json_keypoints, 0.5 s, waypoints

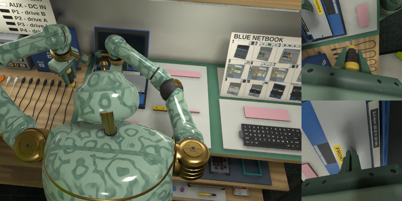R 557 62 907, -1 0 -100, 100 -2 -1, 3. L 417 222 1052, 1 0 -100, -90 43 -1, 29. Base. Camera -246 -124 1842, 60 3 -80, 8 -100 3
{"right": {"points": [557.7, 62.3, 1026.7, 545.2, 62.5, 906.8, 568.2, 62.1, 906.6]}, "left": {"points": [416.0, 222.7, 1172.2, 395.1, 232.9, 1052.0, 439.3, 212.1, 1052.4]}, "base": [0.0, 0.0, 0.000]}

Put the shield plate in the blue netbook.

{"right": {"points": [558.7, 65.1, 1019.9, 548.8, 65.8, 899.9, 568.8, 65.9, 899.9]}, "left": {"points": [415.8, 221.9, 1172.7, 407.8, 226.0, 1052.6, 426.1, 217.4, 1052.8]}}
